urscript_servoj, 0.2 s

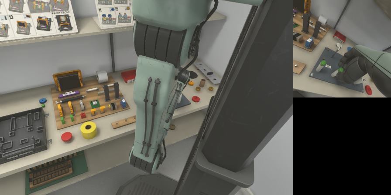R joints 91 -12 133 22 -90 -32, 169 -351 98, 0 0 -100, 61 -79 0, 21, tips 20 36 148, 31 76 150, 9 77 149, -13 49 78. Torso joints 627. Base. Camera -23 360 747, 26 -70 -67, -91 -40 6
servoj([1.5800, -0.2073, 2.3151, 0.3839, -1.5736, -0.5569])
rq_move(208)
set_thumb([0.020, 0.036, 0.148])
set_index([0.031, 0.076, 0.150])
set_middle([0.009, 0.077, 0.149])
set_ring([-0.013, 0.049, 0.078])
set_torso([0.627])
set_base([0.000, 0.000, 0.0000])

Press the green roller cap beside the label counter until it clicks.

set_ring([-0.013, 0.048, 0.080])
set_base([0.000, 0.000, -0.0002])
